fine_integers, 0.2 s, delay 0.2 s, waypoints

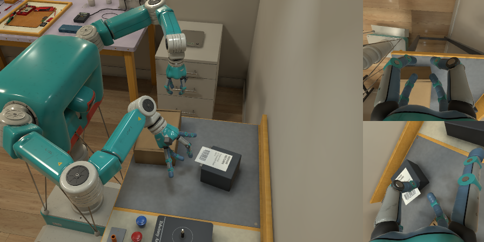R 564 -164 937, 68 -14 -72, -71 15 -69, 26, tips 0 -20 123, 94 0 110, 0 20 123, -94 0 110. L 450 196 928, 0 0 -100, 63 78 0, 40, tips 0 27 123, 27 0 123, 0 -27 123, -27 0 123. Base. Camera 696 -844 1735, -15 72 -68, 98 21 0
56380,-16416,93729,-16016,19734,-7866,2625,0,-2003,12300,9414,0,11042,0,1962,12341,-9441,0,11021,45010,19610,92769,-10422,-29609,-49,4024,0,2693,12333,2672,0,12315,0,-2671,12327,-2661,0,12334,0,0,0

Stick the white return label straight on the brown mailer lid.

58216,-9331,92544,-15912,19801,-7774,2595,0,-1983,12338,9647,0,10817,0,1939,12360,-9690,0,10821,45018,19564,92799,-10406,-29571,-30,3923,0,2623,12351,2707,0,12325,0,-2709,12314,-2696,0,12344,55,0,3
